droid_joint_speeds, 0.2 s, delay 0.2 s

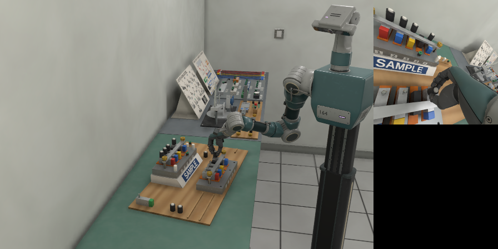R joints -27 14 40 128 -9 -99 66, 199 -493 102, -2 -3 -100, -15 -99 3, 14, tips 16 33 124, 23 61 125, 6 62 125, -10 43 56, -22 42 51. Torso joints 842. Base. Camera 1581 572 959, -69 -62 -38, -67 74 -1

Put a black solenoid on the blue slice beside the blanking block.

[0.00, 0.00, 0.00, 0.00, 0.00, 0.00, 0.00, 1.00, 0.000, 0.000, 0.000, 0.000, 0.000, 0.000, 0.000, 0.000, 0.000, 0.000, 0.000, 0.000, 0.000, 0.000, 0.000, 0.000, 0.000, 0.000, 0.00]
